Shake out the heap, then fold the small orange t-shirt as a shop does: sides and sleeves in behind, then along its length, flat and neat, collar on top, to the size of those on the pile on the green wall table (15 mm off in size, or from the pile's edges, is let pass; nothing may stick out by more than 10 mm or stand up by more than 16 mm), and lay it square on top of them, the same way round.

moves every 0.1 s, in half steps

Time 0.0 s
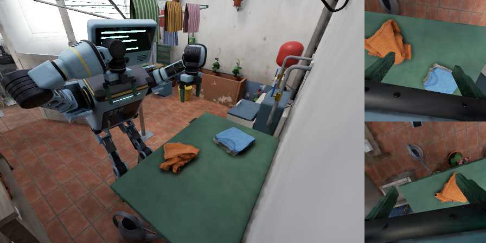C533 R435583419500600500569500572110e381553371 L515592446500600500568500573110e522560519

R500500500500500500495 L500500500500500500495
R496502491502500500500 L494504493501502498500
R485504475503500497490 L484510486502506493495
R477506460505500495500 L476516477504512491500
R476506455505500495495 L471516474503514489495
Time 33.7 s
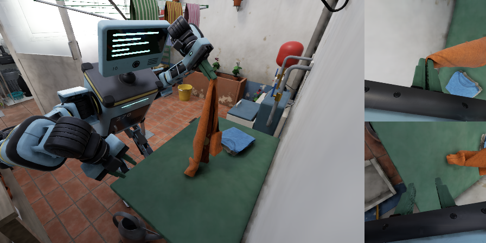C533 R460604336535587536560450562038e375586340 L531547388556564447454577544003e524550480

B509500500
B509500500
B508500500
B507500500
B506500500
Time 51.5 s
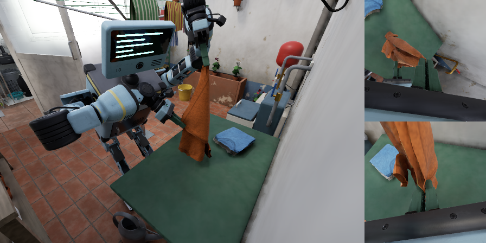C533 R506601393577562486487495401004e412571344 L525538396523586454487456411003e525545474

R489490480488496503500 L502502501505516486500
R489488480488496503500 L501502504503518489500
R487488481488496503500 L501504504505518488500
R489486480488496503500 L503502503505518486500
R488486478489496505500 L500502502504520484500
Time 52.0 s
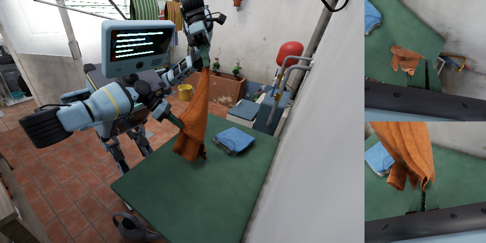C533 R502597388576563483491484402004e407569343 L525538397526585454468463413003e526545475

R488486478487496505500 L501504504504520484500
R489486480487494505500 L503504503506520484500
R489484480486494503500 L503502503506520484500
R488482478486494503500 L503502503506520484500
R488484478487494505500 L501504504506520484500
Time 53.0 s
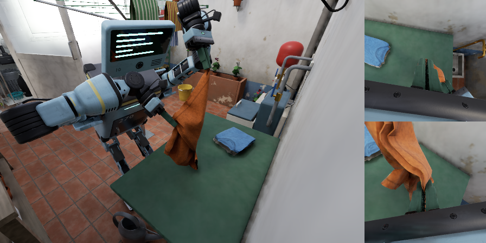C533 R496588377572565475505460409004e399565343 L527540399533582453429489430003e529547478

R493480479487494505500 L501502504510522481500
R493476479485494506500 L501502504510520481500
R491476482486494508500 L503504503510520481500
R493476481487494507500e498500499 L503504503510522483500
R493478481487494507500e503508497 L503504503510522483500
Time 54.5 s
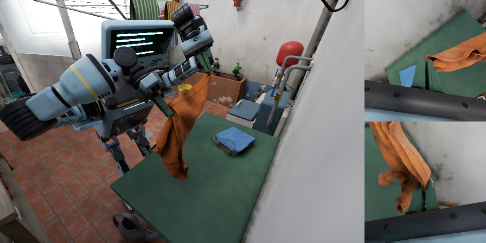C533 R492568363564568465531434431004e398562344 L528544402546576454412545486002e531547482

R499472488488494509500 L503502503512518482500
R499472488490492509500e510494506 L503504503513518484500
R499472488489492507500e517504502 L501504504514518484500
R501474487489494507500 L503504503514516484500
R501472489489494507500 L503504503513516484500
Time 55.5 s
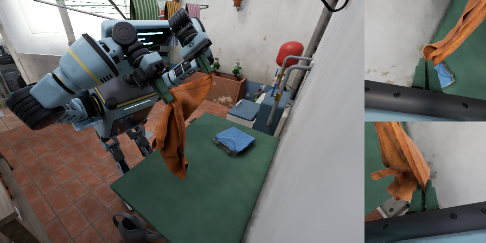C533 R492553357559570459549429449004e403556349 L530545404553572456431567526002e532547484

R502474493491494506500 L500502502511512487500
R502474493491494506500 L500502502511512487500
R502476493493496506500 L501502504512512489500
R503480495493496506500 L503502503510512491500
R503486497 L500502502507508494500
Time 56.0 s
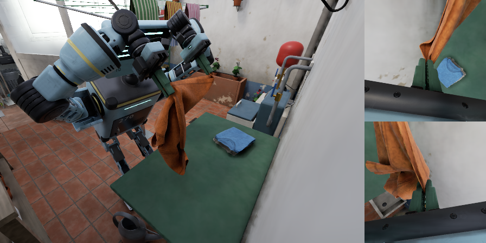C533 R493547355557571458556429457004e405552352 L530546404556571457442570541002e532547485

hold
hold
hold
hold
hold
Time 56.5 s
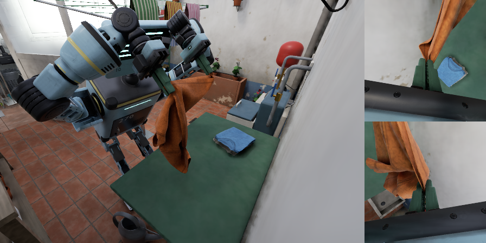C533 R493546355557571457556429457004e406552352 L530546404556571457443571543002e532547485

hold
hold
hold
hold
hold
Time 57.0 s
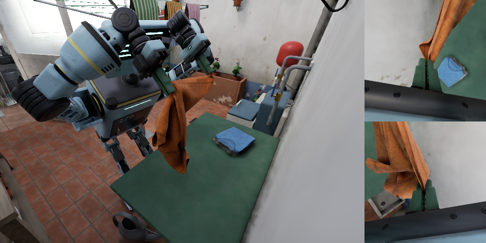C533 R493546355557571457556429457004e406552352 L530546404556571457443571543002e532547485

hold
hold
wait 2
R500504500
R501520504506498500500
R504538507513496501500
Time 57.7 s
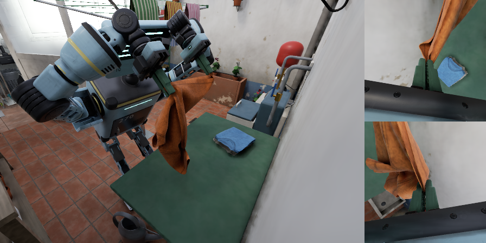C533 R493547355557571458556429457004e405552351 L530546404556571457443571543002e532547485

R507552511517494502500
R510558514521492501500
R511564518523492502500
R511566520525492502500
R514570523527492501500
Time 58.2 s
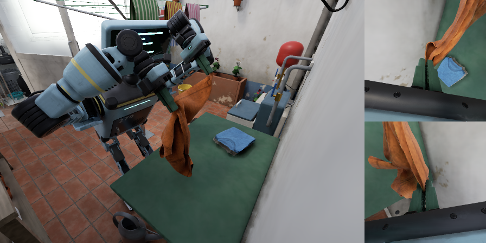C533 R496564360558578477560440447004e406562346 L530546404556571457443571543002e532547485

R517572525527490501500
R517570527527490501500
R518570530532490502500e504548484
R521568534532490502500e507546488
R524564535532490502500e514550490
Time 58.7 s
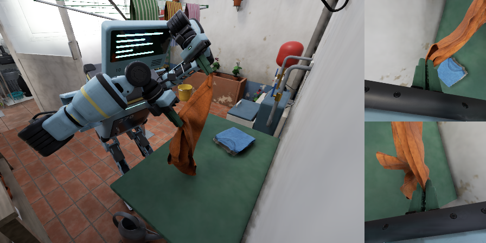C533 R501583367557582503566456439004e407575341 L530546404556571457443571543002e532547485

R526562539532490502500e519550493
R527558541532490502500e517546496
R527554541531490500500
R527550542531490500500
R527544542529490501500
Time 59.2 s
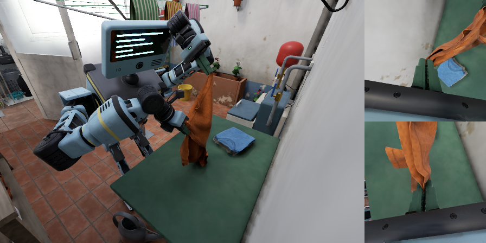C533 R507597377555578529572474435004e412589340 L530546404556571457443571543002e532547485

R529540542527492501500
R529536542527492501500
R527530542525492502500
R526524537523492502500
R524522535521494501500
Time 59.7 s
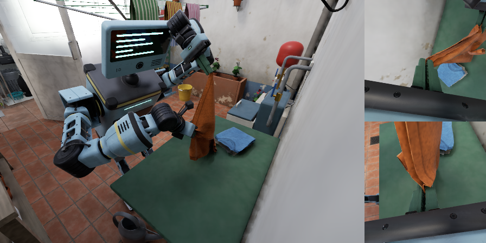C533 R516607389550568554578493438004e420600343 L530546404556571457443571543002e532547485

R521518532519494501500
R520516528516496500500
R513508517510498499500
hold
hold
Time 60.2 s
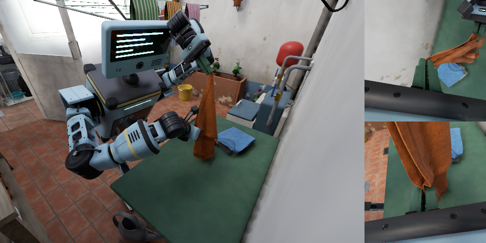C533 R520610395548561563580500439004e424605345 L530546404556571457443571543002e532547485

hold
hold
R500502500498500500514
hold
hold
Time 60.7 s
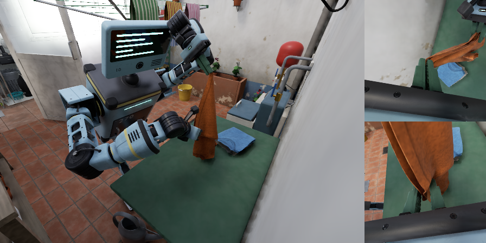C533 R520610395548562562580499439018e424605345 L530546404556571457443571543002e532547485

hold
hold
hold
hold
hold
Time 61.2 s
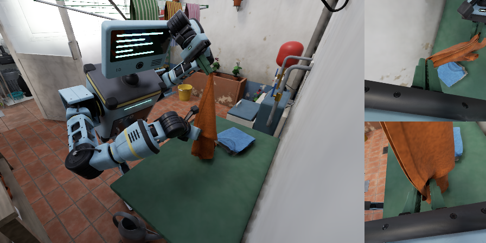C533 R520610395548562562580499439018e424605345 L530546404556571457443571543002e532547485

hold
hold
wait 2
R497498497
R494496493
R494494491
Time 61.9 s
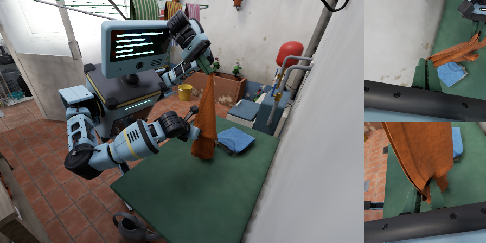C533 R519610394548562562580499439018e423605345 L530546404556571457443571543002e532547485

R494494493
R496494493
R496494493
hold
hold
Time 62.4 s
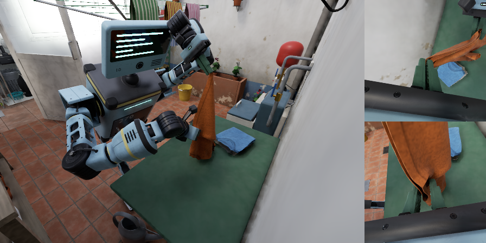C533 R518609392548562562580499439018e422604344 L530546404556571457443571543002e532547485

R500500500500500500491
hold
hold
hold
R500500500500500500495
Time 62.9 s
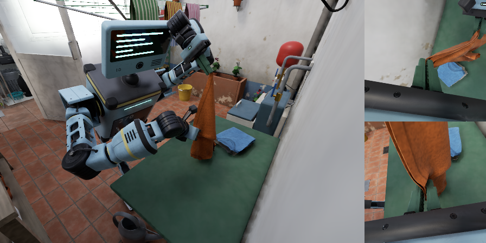C533 R518609392548562562580499439008e422604345 L530546404556571457443571543002e532547485

hold
hold
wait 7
R493496489496502499500
R484492479490504501500
R478488472484504500500
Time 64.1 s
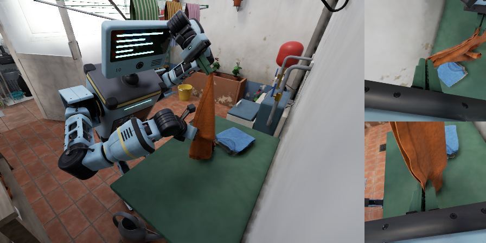C533 R516607389549565558578496438003e421603343 L530546404556571457443571543002e532547485

R478488471481504499500
R477484467479506499500
R476480465479508499500
R476474463477508500500
R474470461475508500500
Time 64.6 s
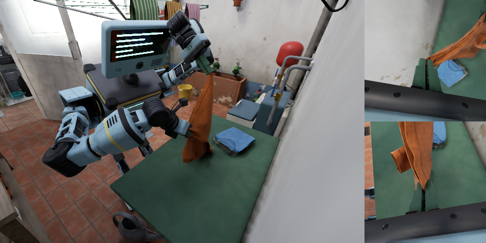C533 R509602380553574541574483435003e414595341 L530546404556571457443571543002e532547485

R474466461473508499500
R476466465475508498500
R484478479485504500500
R494492493494502500500
L502500500
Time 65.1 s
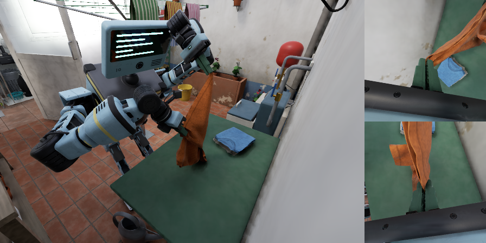C533 R505597374555579527571473435003e410588340 L530546404556571457443571543002e532547485

hold
hold
hold
hold
hold
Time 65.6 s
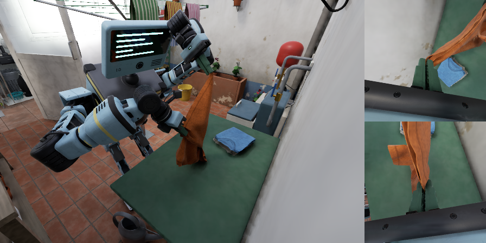C533 R505596374555579527571473435003e410588340 L530546404556571457443571543002e532547485

hold
hold
hold
hold
hold
hold
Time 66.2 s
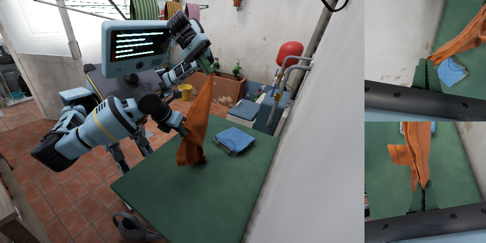C533 R505597374555579527571473435003e410588340 L530546404556571457443571543002e532547485

hold
hold
hold
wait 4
R492480484489504499500
R481458468477506498500
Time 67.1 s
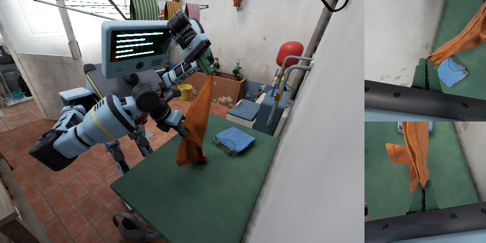C533 R504594372556580522570469436003e409587340 L530546404556571457443571543002e532547485

R476446465470508497500e483446504
R477444467471510499500
R479442468471510499500
R482438470471508499500
R483436473471508499500
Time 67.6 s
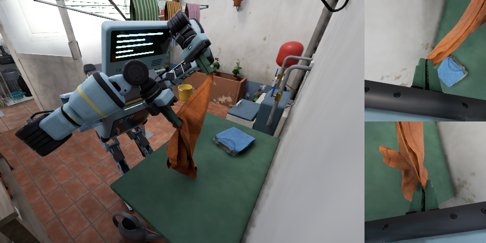C533 R498578363558582496565451441003e406573341 L530546404556571457443571543002e532547485

R485434473473510499500
R486434477473510499500
R487434481475508498500
R490434484477508498500
R492436484477506498500
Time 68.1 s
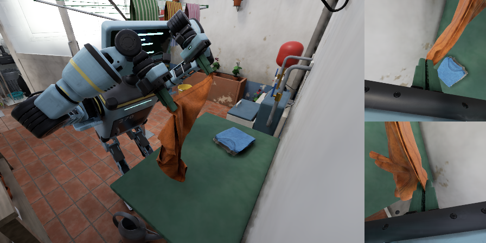C533 R495560358557577473559438449003e405561346 L530546404556571457443571543002e532547485

R493438487479506497500
R493442489481506499500
R496448491484506500500
R496456493485506500500
R497474497489504499500
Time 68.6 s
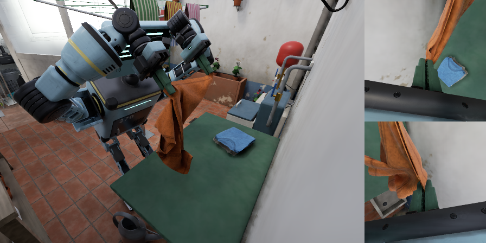C533 R493546355556571458557430456003e407553352 L530546404556571457443571543002e532547485

R500490498
hold
hold
hold
hold
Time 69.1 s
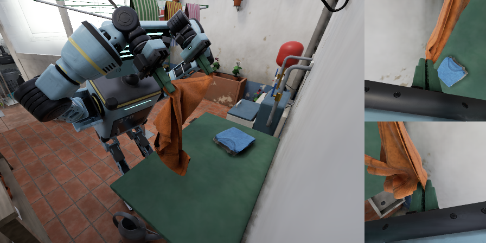C533 R493546355556571457556429457003e407552352 L530546404556571457443571543002e532547485

hold
hold
hold
hold
hold
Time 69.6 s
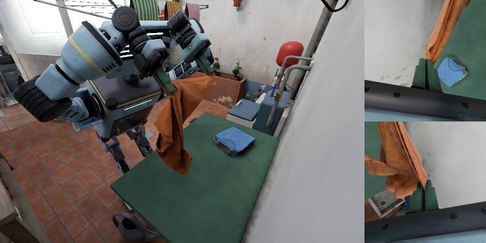C533 R493546355556571457556429457003e407552352 L530546404556571457443571543002e532547485

hold
hold
R503476505 L495476495
R508468508 L493468489
R511544503e497516486 L499544488
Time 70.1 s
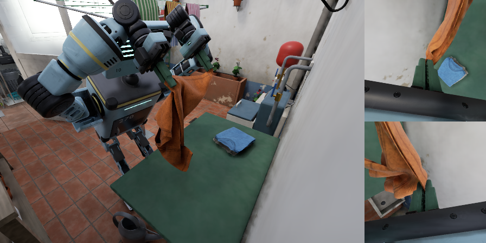C533 R494543357556571457556429457003e408550355 L529543403556571457443571542002e530545483

R516640492e479564450 L513640486
R521690484 L523688484
R509594494502498500500 L511594493
R491432506 L491434506
R479320516500500500500 L477322516e436412494
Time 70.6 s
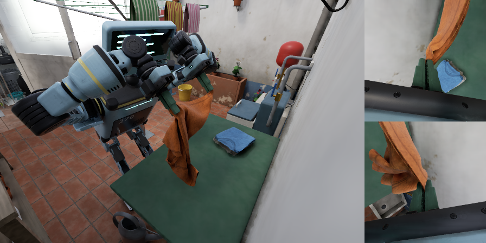C533 R496557355557571458556429457003e405559347 L531557401556571457443571542002e537555484

R480330518 L477330516
R492412508 L492410508
R505510495 L505508497
R515608486 L515608488
R517672485 L519674485
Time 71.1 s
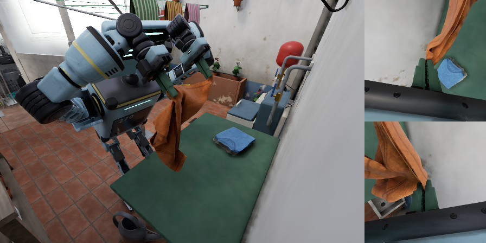C533 R496555356557570457556429458003e407553352 L530554402556571457443571543002e532548484

R515670488e476580446 L515672488
R502534500 L502534500
R488382511 L488382509
R478308518 L478308518
R483360515 L483360513
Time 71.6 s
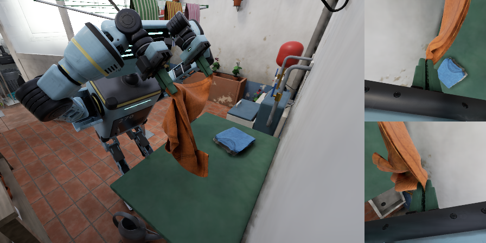C533 R494543357557571458556429457003e407552353 L529543403556571457443571542002e532547483

R497444503 L495444503
R510552491 L510552491
R515640486 L517640487
R517690485e475590436 L519690485e569584517
R511622493 L509620494
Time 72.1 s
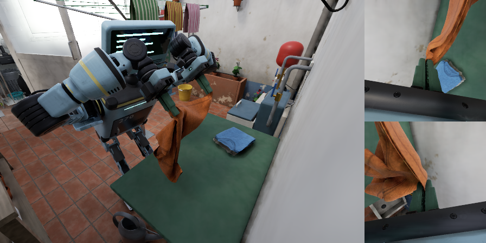C533 R497564355556570457556429458003e405560347 L531564401557571457444571542002e538555484

R493452506 L492452508
R478332518 L480334518
R480366518 L479368516
R493456506 L493454504
hold
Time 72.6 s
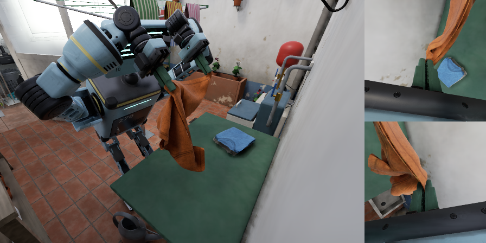C533 R494546357557571458556429457003e407551353 L528546404556571457443571542002e531546484

R505504495
hold
hold
hold
hold
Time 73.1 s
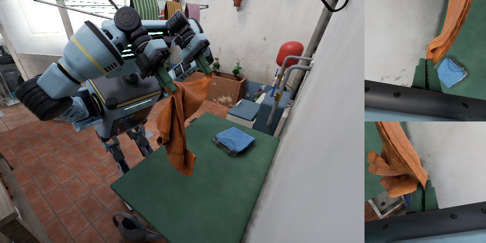C533 R494546357557571457556429457003e407551353 L529546403556571457443571543002e531546483

hold
R500500498 L500500500
hold
hold
hold
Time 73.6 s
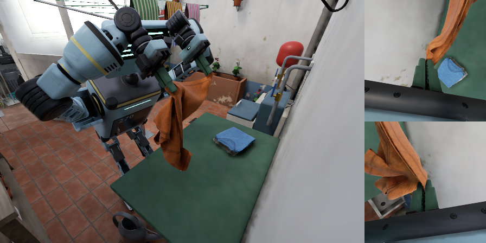C533 R494546356556571457556429457003e407551353 L529546403556571457443571543002e531546483

hold
hold
hold
hold
hold
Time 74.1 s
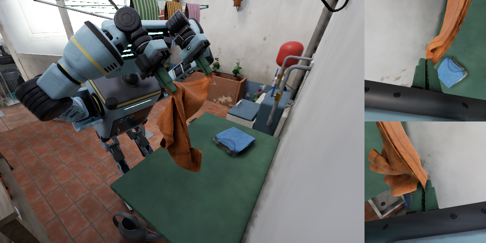C533 R494546356556571457556429457003e407551353 L529546403556571457443571543002e531546483

hold
hold
R506520500508498500500
R511542503515496500500
R515558502521494501500
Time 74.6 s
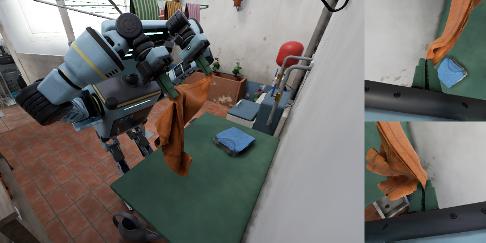C533 R496552357557574464557433454003e408554351 L529546403556571457443571543002e531546483

R518562506523492502500
R520568507525490502500
R523570509527490501500 L502500500
R526572512529490501500e508544482
R531574515532490502500e511544485
